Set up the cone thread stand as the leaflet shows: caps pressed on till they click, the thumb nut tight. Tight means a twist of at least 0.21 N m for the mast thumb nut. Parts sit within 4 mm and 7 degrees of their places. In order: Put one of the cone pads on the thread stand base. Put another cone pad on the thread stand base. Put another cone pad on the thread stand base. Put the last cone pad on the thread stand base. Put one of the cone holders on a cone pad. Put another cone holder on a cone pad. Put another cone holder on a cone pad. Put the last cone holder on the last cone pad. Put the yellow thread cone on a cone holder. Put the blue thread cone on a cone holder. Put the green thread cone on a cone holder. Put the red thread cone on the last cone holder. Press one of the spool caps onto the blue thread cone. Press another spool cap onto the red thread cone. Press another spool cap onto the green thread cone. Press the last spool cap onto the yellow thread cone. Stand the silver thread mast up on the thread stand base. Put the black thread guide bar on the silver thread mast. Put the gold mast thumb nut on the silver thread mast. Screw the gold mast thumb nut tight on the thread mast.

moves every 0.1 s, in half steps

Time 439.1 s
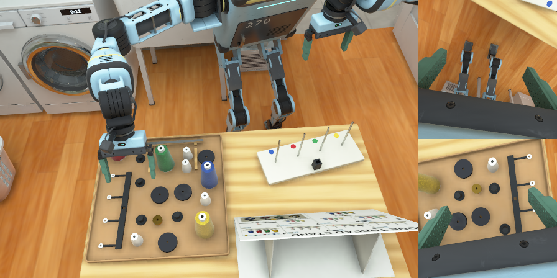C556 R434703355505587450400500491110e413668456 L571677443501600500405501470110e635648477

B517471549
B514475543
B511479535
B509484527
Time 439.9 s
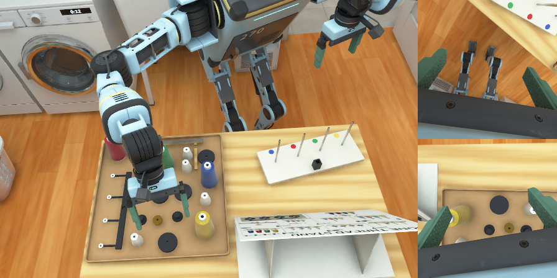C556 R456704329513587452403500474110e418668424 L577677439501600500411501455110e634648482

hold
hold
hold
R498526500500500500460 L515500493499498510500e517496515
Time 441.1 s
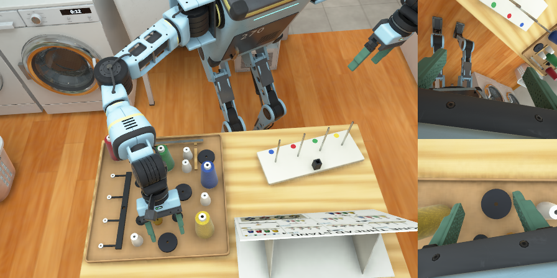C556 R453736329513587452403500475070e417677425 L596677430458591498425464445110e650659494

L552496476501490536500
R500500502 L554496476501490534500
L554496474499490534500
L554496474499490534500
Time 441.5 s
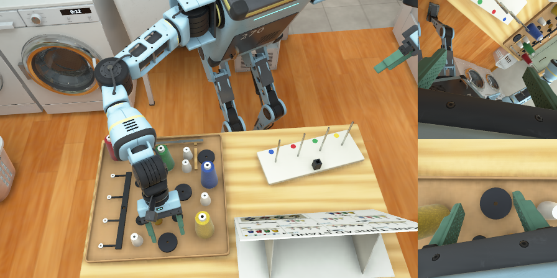C556 R453737329513587452403500475070e417677425 L607676425436576495441446440110e653667496

L554496474501490534500
L554496476501490534500
L554496476499490534500
L552496476499492532500
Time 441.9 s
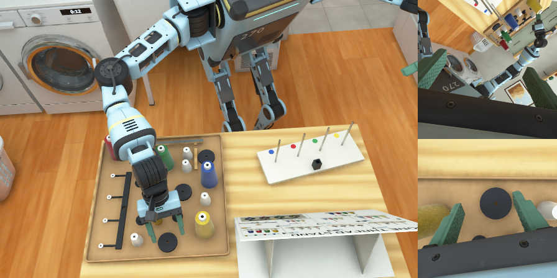C556 R453737329513587452403500475070e417677425 L619675420418557490462433436110e653672496

L548494478500492530500
L542494481500492526500
L533498485500494522500
L519498491
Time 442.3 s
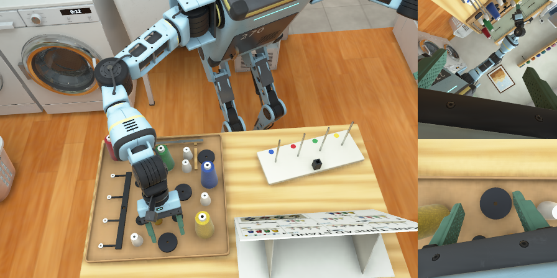C556 R453737329513587452403500475070e417677425 L628674416409539485479427435110e650674492

L504500496
L498500500500500500500
hold
R500504498 L502500500
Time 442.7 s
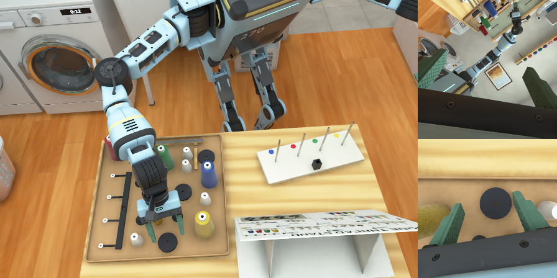C556 R453737329513587452403500475070e417677425 L629674415409538485481427434110e649674491

R492526493
R485548491
R487558493
R496552498
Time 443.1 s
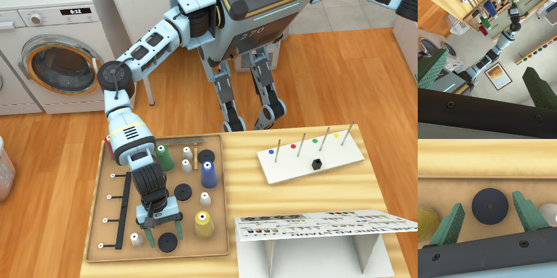C556 R451745328513587452403500475070e419680424 L629674415409538485480427434110e649673491

R502532500 L500500500
hold
hold
hold
R498506500500500502460
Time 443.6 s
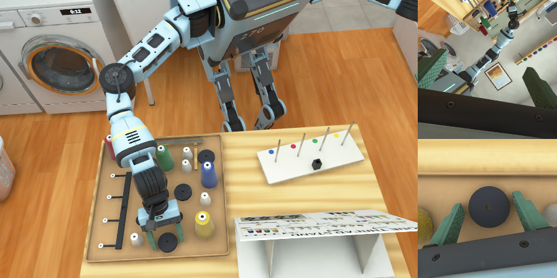C556 R451748328513586451403501475070e419681424 L629674415409538485480427434110e649673491

R498506500500500502460
R498506500502500502460
R496506500502500502490
R496496500500500502490
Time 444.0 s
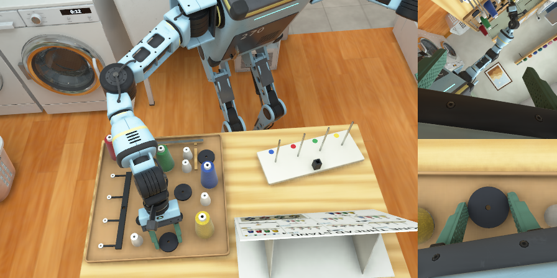C556 R452749328513586452403501474057e419681424 L629674415409538485481427434110e649673491

R496482500500500502490
R498468498
R500464500e496482502
R502472500
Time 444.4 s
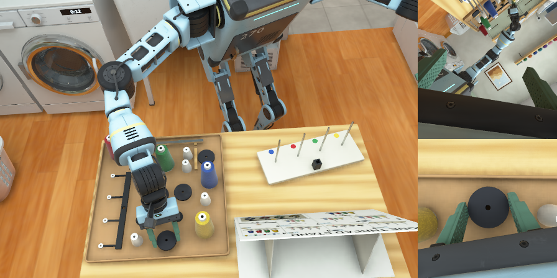C556 R451743328513587451403500474057e418679424 L629674415409538485480427434110e649673491

hold
R500498500
hold
hold
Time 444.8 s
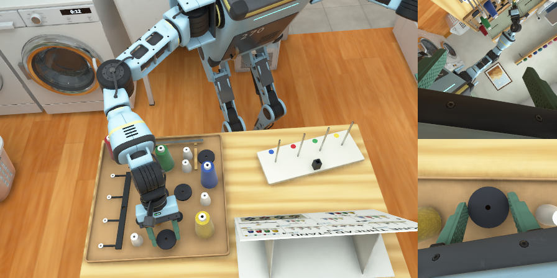C556 R451742328513587452403500474057e418678424 L629674415409538485480427434110e649673491

R502472500
R504442504
R513418513
R526412524
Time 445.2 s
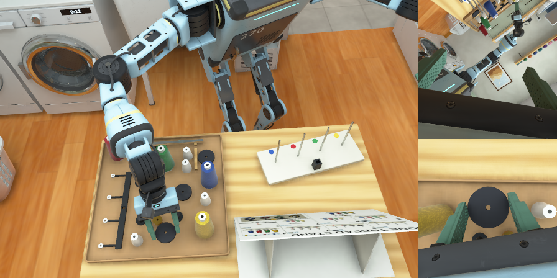C556 R453728330513586451403500474057e416675426 L629674415409538485480427434110e649673491

R545420538
R558438553
R569458562
R575474568
